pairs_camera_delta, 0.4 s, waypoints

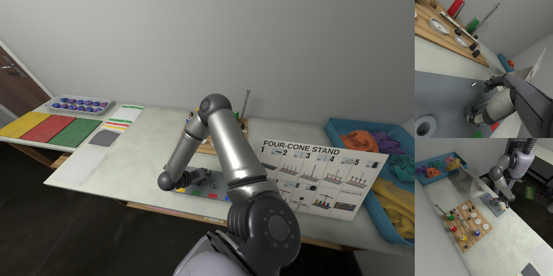R -28 190 649, 19 56 81, 85 -50 15, 57, tips 12 4 104, 19 74 105, 5 74 105, -8 34 55. Base. Head -45 49. Camera 654, 0 -66 -75

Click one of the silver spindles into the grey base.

position x=-4 y=-5 z=-10 rotation rx=-1.4 ry=-1.5 rz=+0.9 grip=-19 thumb thumb_x=+0 thumb_y=+1 thumb_z=+0 index index_x=+0 index_y=-18 index_z=+0 middle middle_x=+0 middle_y=-20 middle_z=+0 ring ring_x=+0 ring_y=+0 ring_z=+0 | base forward=+0 left=+0 turn_left=+0.0 | head pan=+0.7 tilt=-0.2
